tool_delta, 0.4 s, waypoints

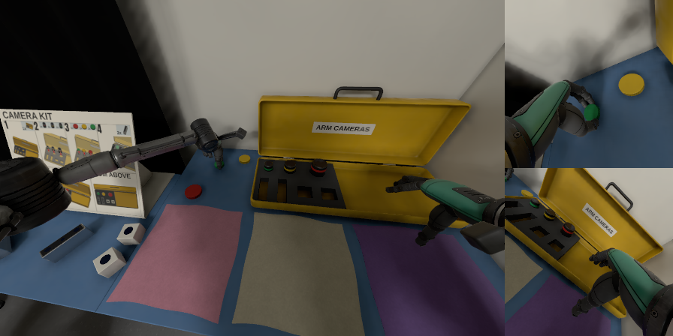R 331 339 204, -2 98 21, -2 -21 98, 96, tips 15 -12 123, 21 106 124, 4 106 125, -13 107 122, -28 104 102. L -143 430 492, 0 100 0, 21 0 -98, 30, tips 15 -24 125, 24 -68 126, 6 -70 125, -10 -40 58, -22 -41 53. Base. Head 8 30. Camera 1208, -2 69 73, 100 3 0

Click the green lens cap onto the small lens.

R500500500t500500500i500500500r500500500 L506505477500500500485t501482496i499509498m500508498r500499499l500499498 B500500500 E500500
